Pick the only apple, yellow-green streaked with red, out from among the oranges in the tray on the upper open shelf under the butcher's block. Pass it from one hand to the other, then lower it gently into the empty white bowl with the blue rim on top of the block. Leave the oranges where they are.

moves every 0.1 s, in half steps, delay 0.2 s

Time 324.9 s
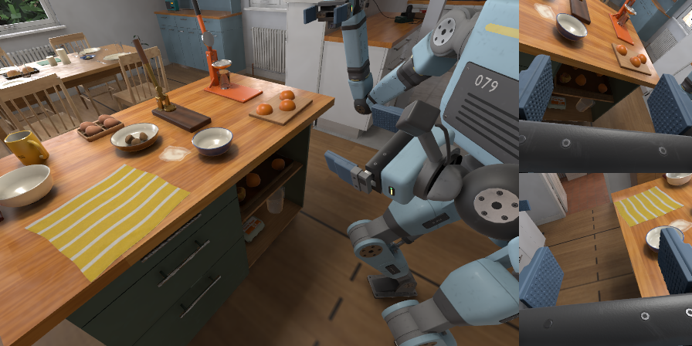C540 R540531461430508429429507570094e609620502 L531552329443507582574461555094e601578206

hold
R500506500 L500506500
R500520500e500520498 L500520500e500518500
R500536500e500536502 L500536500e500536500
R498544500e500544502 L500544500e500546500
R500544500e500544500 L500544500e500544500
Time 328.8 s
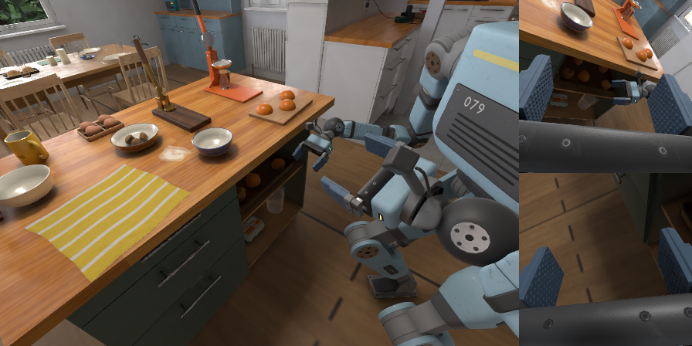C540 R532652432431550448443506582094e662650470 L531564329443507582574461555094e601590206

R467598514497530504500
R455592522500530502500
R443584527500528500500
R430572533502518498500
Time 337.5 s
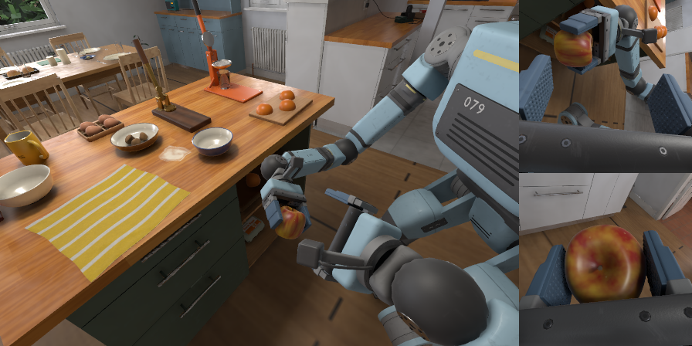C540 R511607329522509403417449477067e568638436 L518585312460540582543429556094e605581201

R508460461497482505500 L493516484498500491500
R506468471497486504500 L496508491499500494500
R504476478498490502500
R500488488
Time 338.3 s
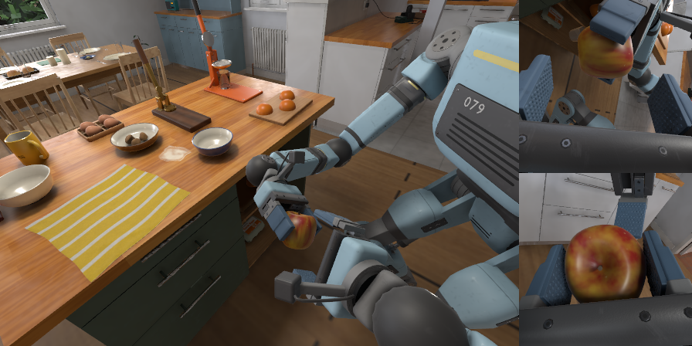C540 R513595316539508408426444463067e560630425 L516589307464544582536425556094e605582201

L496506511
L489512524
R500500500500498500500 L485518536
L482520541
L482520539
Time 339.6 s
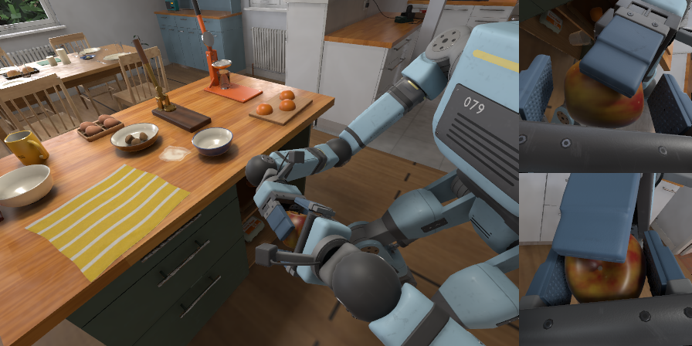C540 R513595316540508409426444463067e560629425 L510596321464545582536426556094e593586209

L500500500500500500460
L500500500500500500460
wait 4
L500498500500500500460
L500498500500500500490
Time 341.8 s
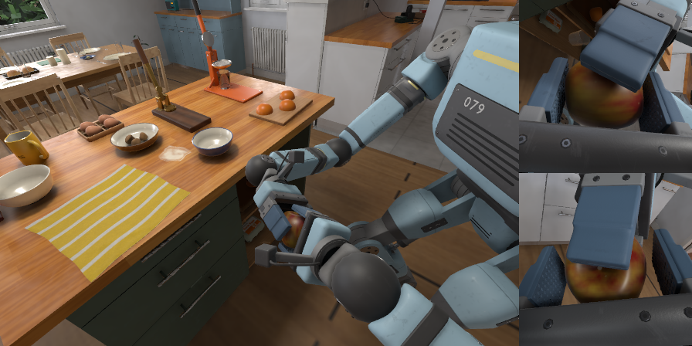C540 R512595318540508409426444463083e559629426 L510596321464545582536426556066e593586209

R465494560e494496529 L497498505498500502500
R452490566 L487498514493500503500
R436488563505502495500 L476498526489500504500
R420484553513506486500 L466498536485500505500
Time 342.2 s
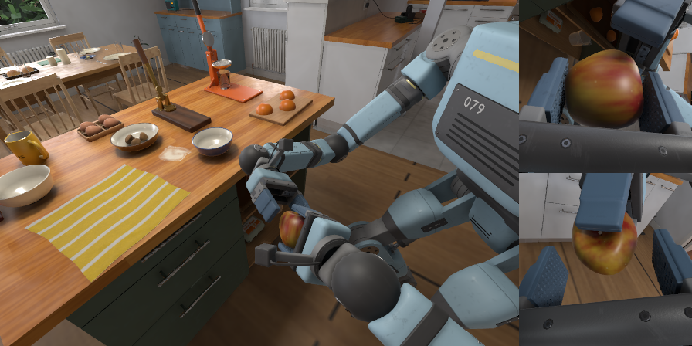C540 R506594329540508409426444463083e557628433 L509596322464546581537427558066e591586211

R413482546516506483500 L461496543482500507500
R411482545516506483500 L455496552480500510500
R411482549518508483500 L449494561475500511500
R411484556518508483500 L443494570473500511500e421466570
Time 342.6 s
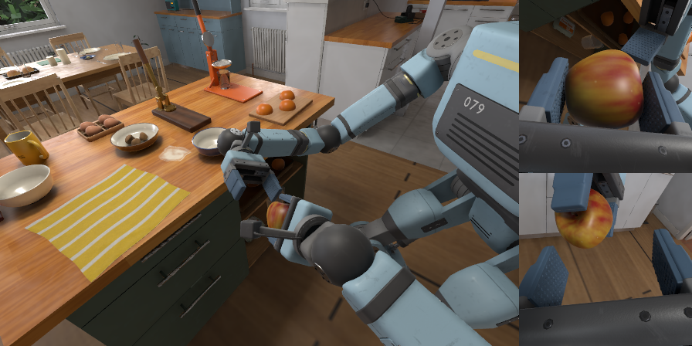C540 R489590341538512408419455461083e548617436 L501596330462554575540436566066e579584219

R416486561518508483500 L442494574473500511500e421464580
R422488566518508483500 L444494574473500511500
R427490571520508482500 L444492576473500511500
R432494576520508482500 L444492576476500509500
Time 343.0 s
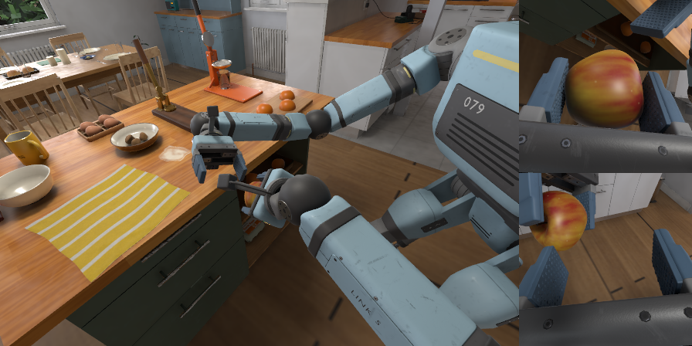C540 R469587354535519408412472461083e539602439 L489595346457564564545454577066e562577236

R437496579520510482500 L447494579476500509500
R441498582520512482500 L449494580475500511500
R446500587518518483500 L450492576477500512500
R454504589517524485500 L455492571480500510500
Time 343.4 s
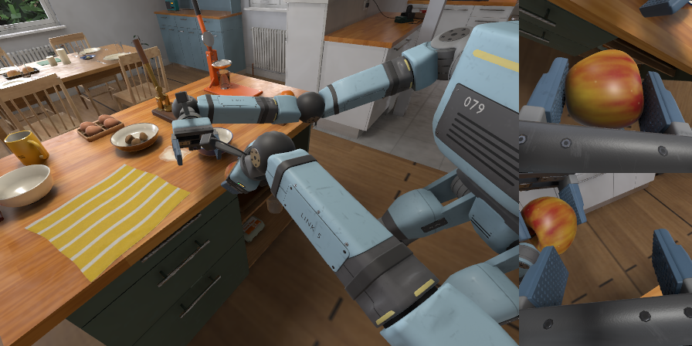C540 R455586371532528410407491464083e533588442 L477594363452572551548473584066e550570258

R460508590519526486500 L460496565482500509500
R463508593519526486500 L466494558484500507500
R468508598520528484500 L470496549487500505500
R474512601520528484500 L475496542489500506500
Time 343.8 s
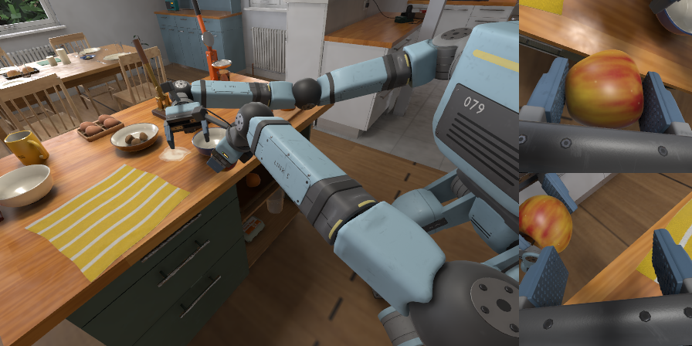C540 R444587391520537409402507481083e533582452 L467593379447575539549489586066e544564277

R480514600517524485500 L481496535491500504500
R485514595515522487500e510498543 L484496527493500503500
R489514585515522489500 L490498518496500501500
R493514576515520489500 L496498507498500502500
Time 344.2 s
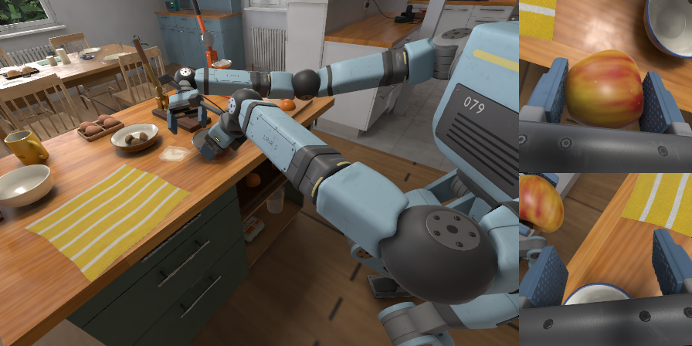C540 R439590413508548413402520502083e535581463 L462592387445577533550498587066e542562289

R496512569512516490500
R499510557510512492500
R501510547507510493500
R500508539507508495500 L500500500
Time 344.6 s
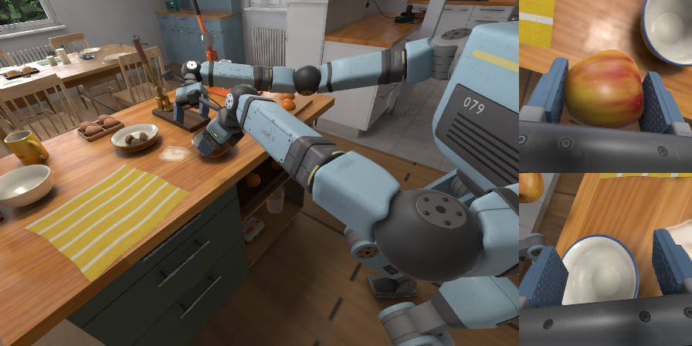C540 R438592429500556417405527518083e537580470 L461592389444577532550500587066e542561291

R501506525505506497500
R500502510
hold
hold
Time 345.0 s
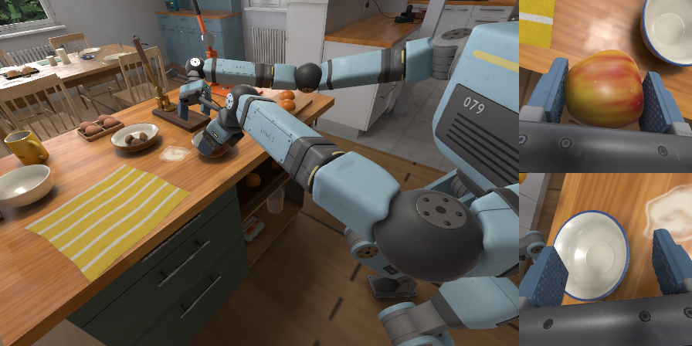C540 R438594436498559419407529524083e538580474 L461592389444577532550500587066e542561291

hold
R497510493500500500460
R491520484500500500460
R487532475500500500460
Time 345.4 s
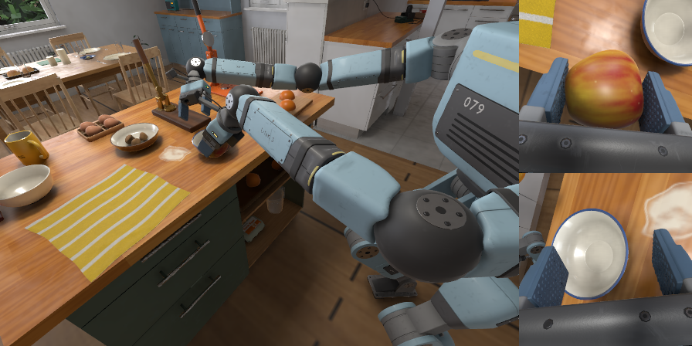C540 R437595436497559419407529524083e538580473 L461592389444577532550500587066e542561291

R487538473500498500462
R491544474
R495546476
R500544482
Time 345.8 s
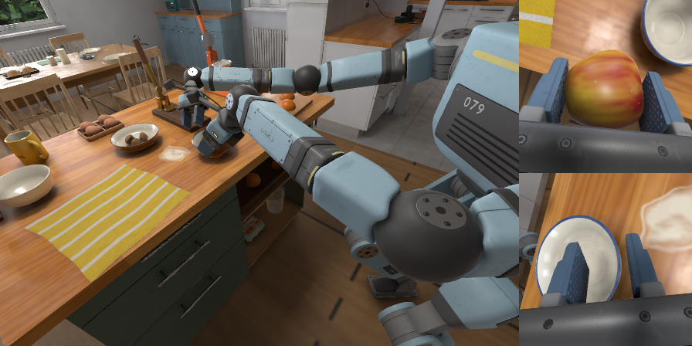C540 R435603431498559419407529523038e536580466 L461592389444577532550500587066e542561291

R505536487
R506526491
R503518495
R501510496
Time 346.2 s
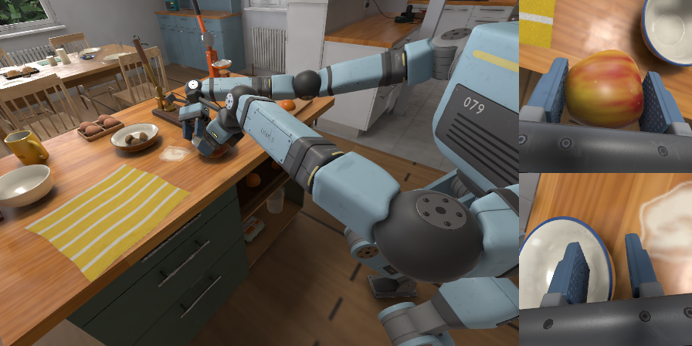C540 R435611427498559419407529523038e536584465 L461592389444577532550500587066e542561291

hold
hold
hold
R502500500498500500462
hold
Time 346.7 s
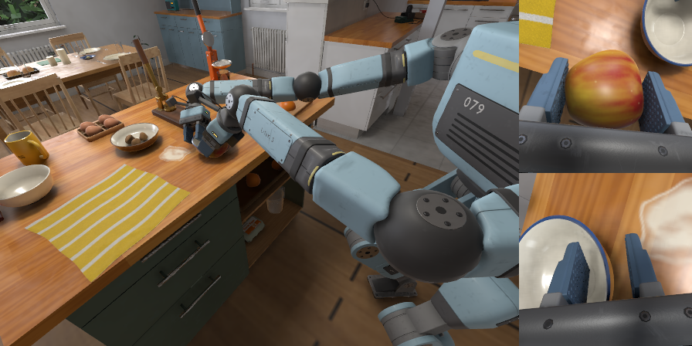C540 R435612427498559419407529523038e536585464 L461592389444577532550500587066e542561291

R500500500500500500500
hold
hold
hold
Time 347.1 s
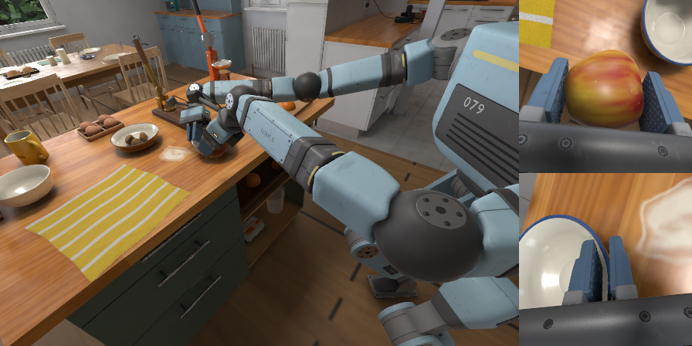C540 R435612427498559419407529523009e536585465 L461592389444577532550500587066e542561291

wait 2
R500490498
R499478496
R498466487
R500460478 L502498500
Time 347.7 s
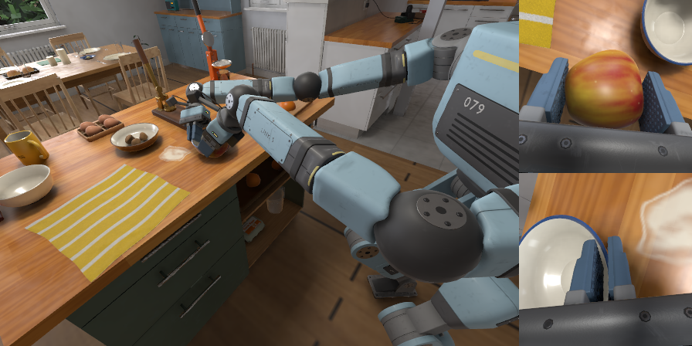C540 R435611427498559419407529523009e536584465 L461592389444577532550500587066e542561291

R500472457
R500488439
R503498423
R504498419
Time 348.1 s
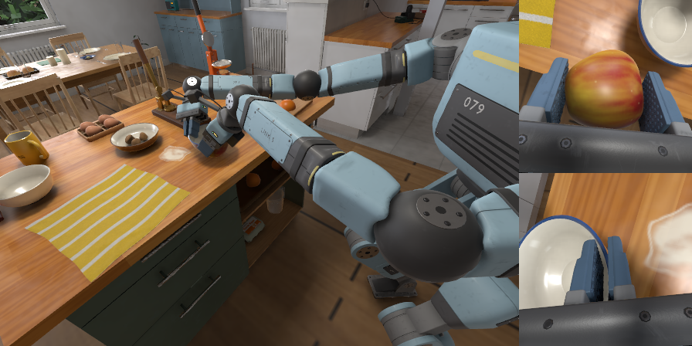C540 R435605419498559419407529523009e536584463 L461592389444577532550500587066e542561291

R508498422
R510498431500498498500
R509504443
R507512455
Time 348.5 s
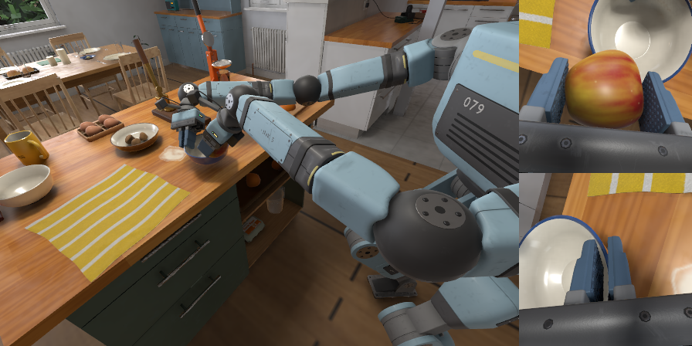C540 R436605404498559419407529523009e535586459 L461592389444577532550500587066e542561291

R506522471
R503526484
R501524494
R501518496
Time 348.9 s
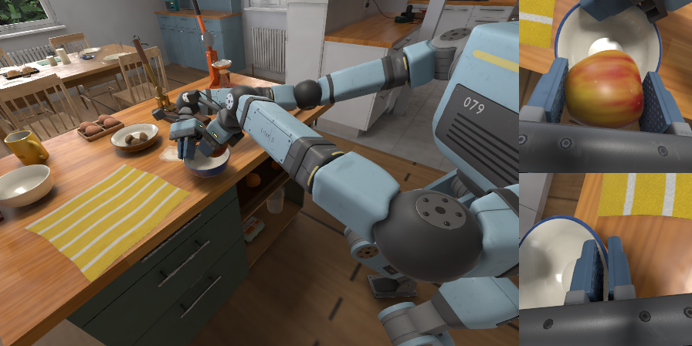C540 R437608394499559419407529523009e535588454 L461592389444577532550500587066e542561291

R500508498
R502502500
hold
hold
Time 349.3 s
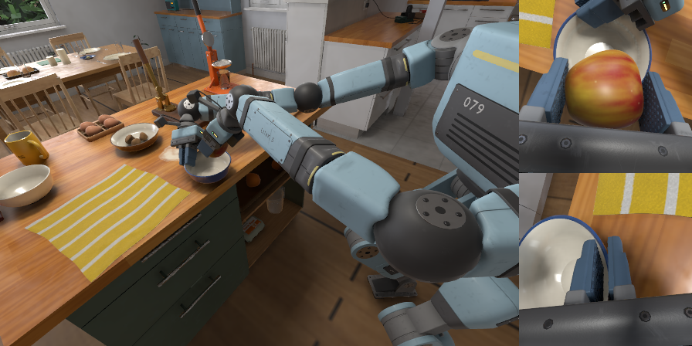C540 R437612393499559419407530522009e535590453 L461592389444577532550500587066e542561291

L495510503498500498500e500496508
L489522506497500495500
L484534511495500493500
L479542512496498491500
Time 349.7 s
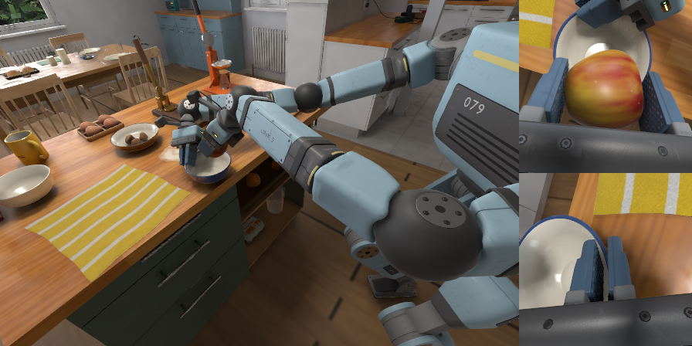C540 R438612393499559419407530523009e535590453 L460593390445578531550500587066e542561294

L479548514496498491500
L479552512495500493500
L482550511497500495500
L484544509
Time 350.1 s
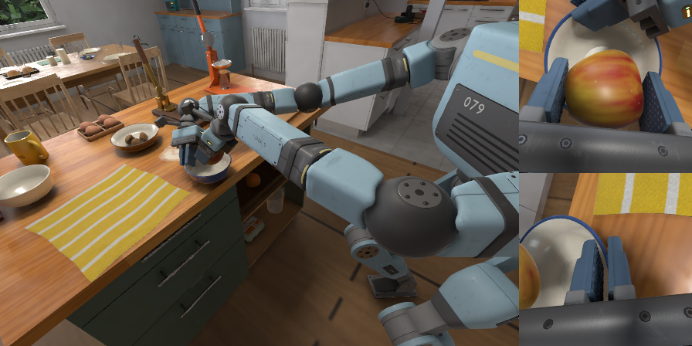C540 R438612393499559419407530523009e535590453 L455603392450582528549500587066e543566304

L489536506
L491528504
L495522503
L497516504
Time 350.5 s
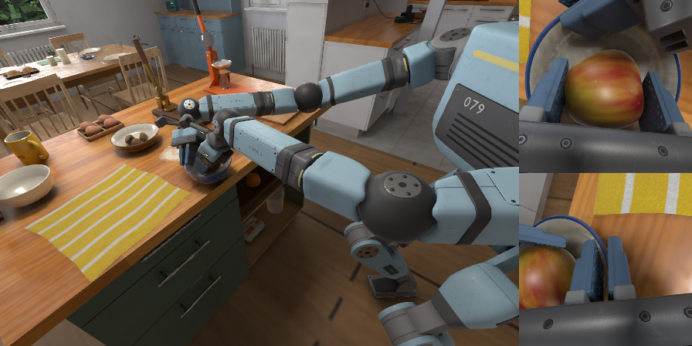C540 R438612393499559419407530523009e535590453 L452613394451583527549500587066e544570310

L498508502
hold
hold
L500508500500500500510
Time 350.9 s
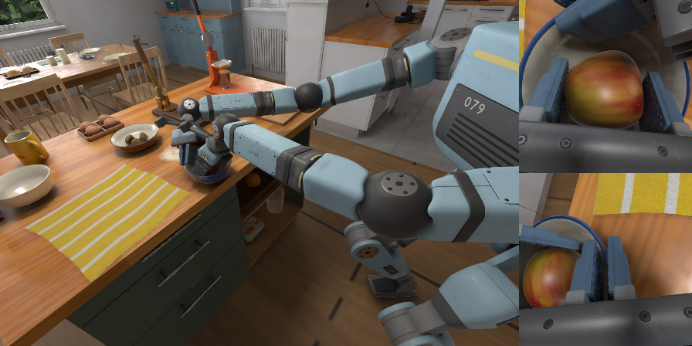C540 R438612393499559419407530523009e535590453 L452615395451583527549500587065e545571311

L500508500500500500509
hold
hold
R500500500 L502492500
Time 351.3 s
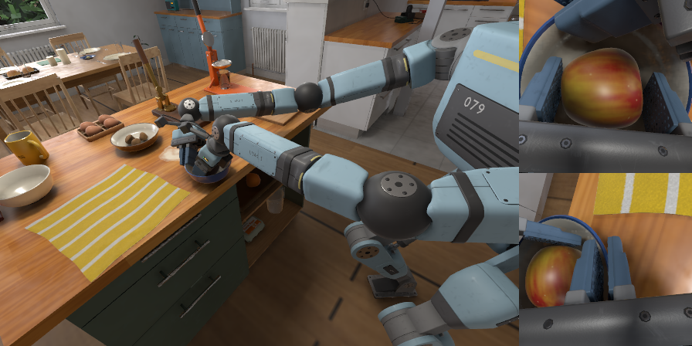C540 R438612393499559419407530522009e535590453 L451616395451583527549500587074e545571311

L505480497
L509466494
L516456491e492474468
L524446484e491466455
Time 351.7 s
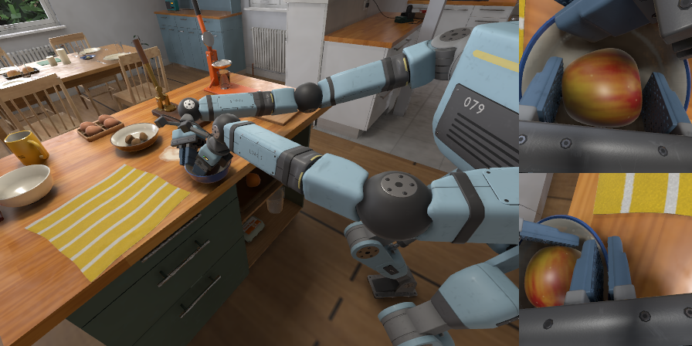C540 R438612393499559419407530522009e535590453 L452614394451583527549500587074e544571310

L531436478502500500500
R500496500 L540434471505500507500
R500486502 L546438466511500516500
R499474506 L548446463512500521500
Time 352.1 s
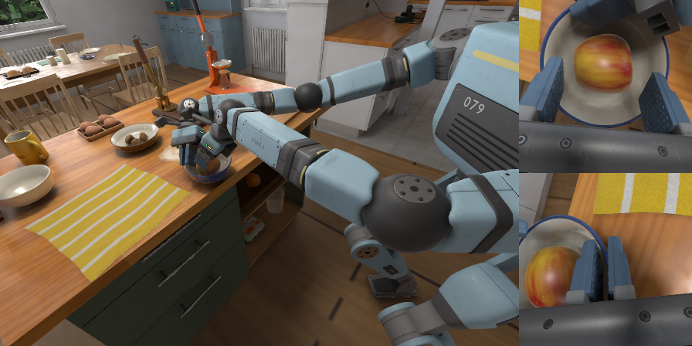C540 R438612393499559419407530522009e535590453 L458600390450582528549500587074e542563295

R498462510e498490502 L548452463512502521500
R498466522 L546460466511502518500
R496478540 L538468471509500514500
R492490560 L531474478508500512500
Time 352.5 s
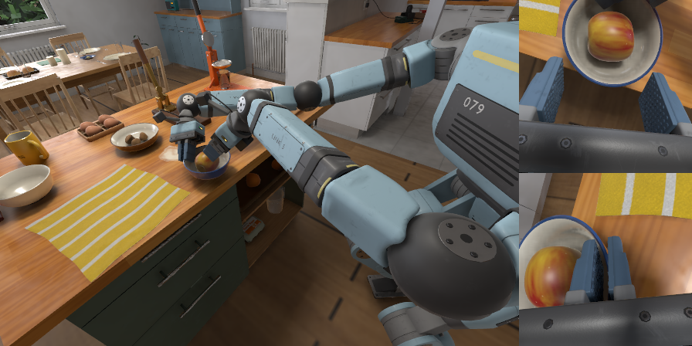C540 R437607395499559419407529523009e535588454 L469589382439571535549500587074e544560276

R492496570 L524480482506500509500
R493498574 L517486487503500507500
R496498573
R499498567
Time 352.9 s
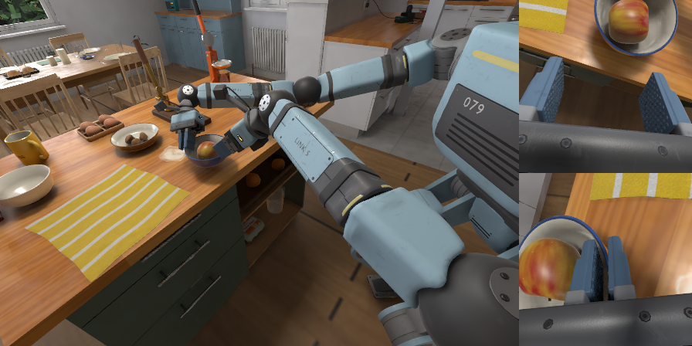C540 R435605408499559419407529523009e535585459 L475583377433563538549499587074e545560267

R500498561500502498500
R503504547
R504516533
R502524523
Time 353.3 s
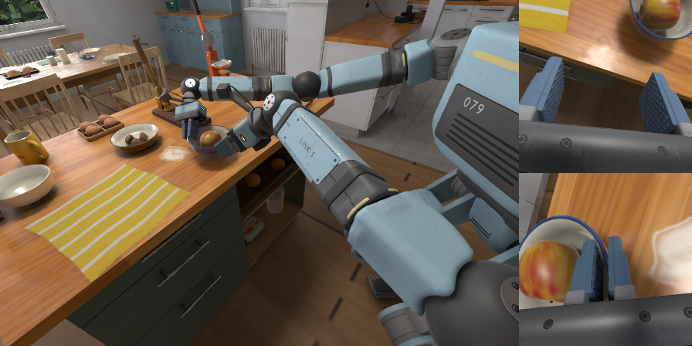C540 R435605421498559419407529523009e536583463 L475583377433563538549500587074e545560267

R500526512
R501522506
R502516502
R502508502
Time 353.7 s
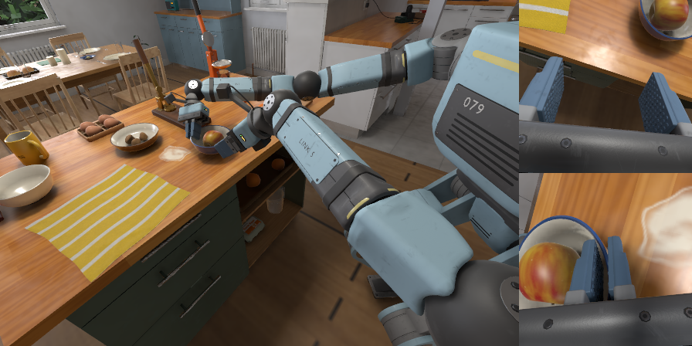C540 R435611426498559419407529523009e536584464 L475583377433563538549500587074e545560267

hold
hold
R500504500502500502513
hold
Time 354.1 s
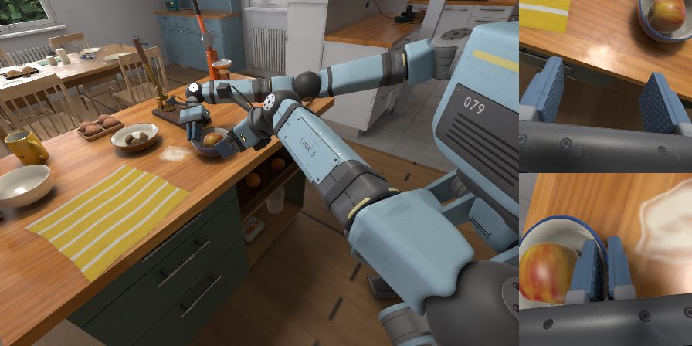C540 R435612427499559419407530523009e536584464 L475583377432563538549500587074e545560267

hold
hold
R500498500
R499488504
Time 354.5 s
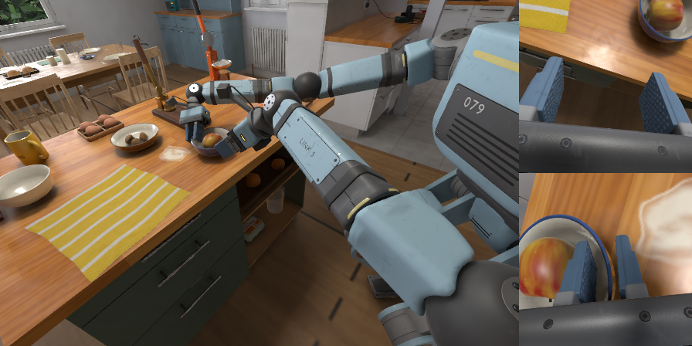C540 R435613427498559419407529523022e536585464 L475583377433563538549500587074e545560267

R496476507
R494462511
R495450513
R507438518
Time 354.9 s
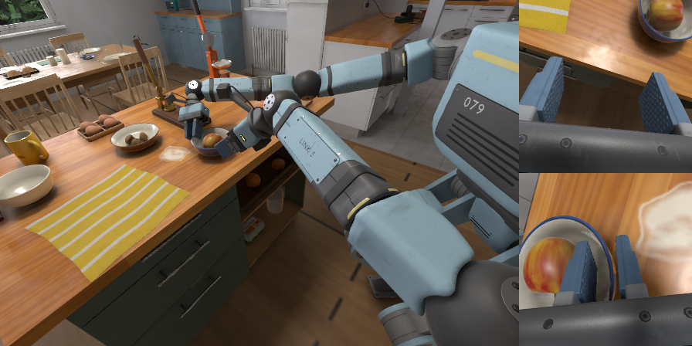C540 R434608428498559419407529523022e536582465 L475583377433563538549500587074e545560267

R520432520500500502500
R536434522502500513500
R549442518502500521500
R558452516500500520500e552544576
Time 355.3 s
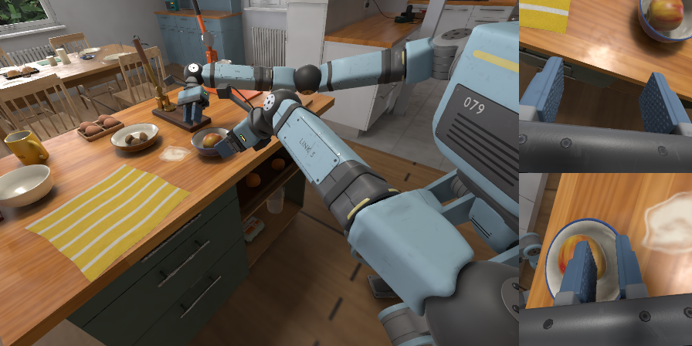C540 R439594432495560420406525524022e539582475 L475583377433563538549500587074e545560267

R557460511500500518500
R549470508501500516500
R541474508500500512500
R533478507500500508500
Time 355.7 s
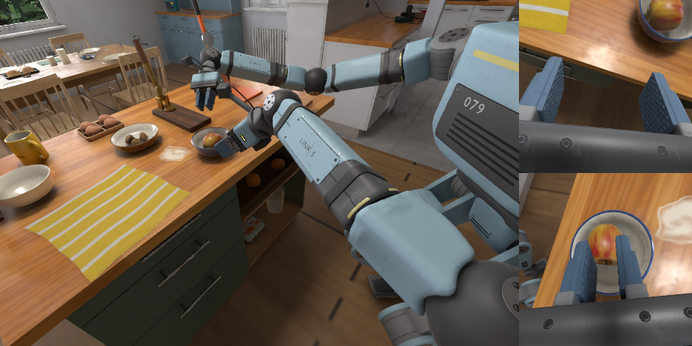C540 R449585435487560421404512525022e548589487 L475583377433563538549500587074e545560267

R525484505501500506500
R514492503499500504500
hold
L500500500
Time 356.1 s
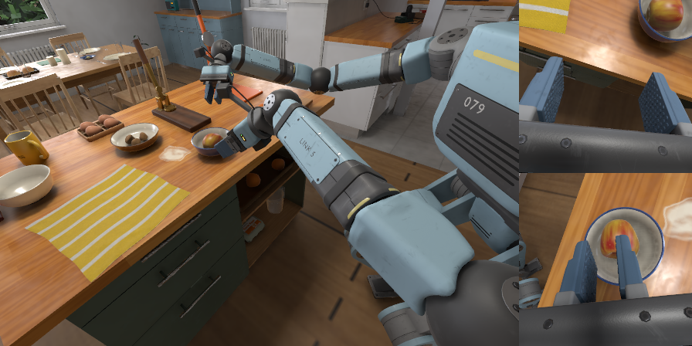C540 R456581436483559421403505525022e554591495 L475583377432563538549500587074e545560267

hold
hold
hold
hold
